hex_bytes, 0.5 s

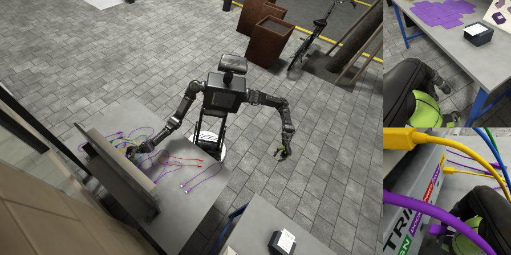R -382 1252 559, -43 78 -45, -71 2 70, 4, tips 14 33 124, 16 58 126, 6 45 62, -10 43 56, -22 42 51. L 710 1130 544, -50 80 -33, -55 0 84, 18, tips 15 -24 124, 15 -70 125, 7 -43 74, -10 -41 66, -21 -39 59. Base. Camera 1310, 6 82 57, 100 -8 0

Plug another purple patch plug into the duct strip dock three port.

80081080B800800800FFF800800800800800800800800800800800800800800800800800800800800800D13800800800800800800800800800800800800800800800800800800
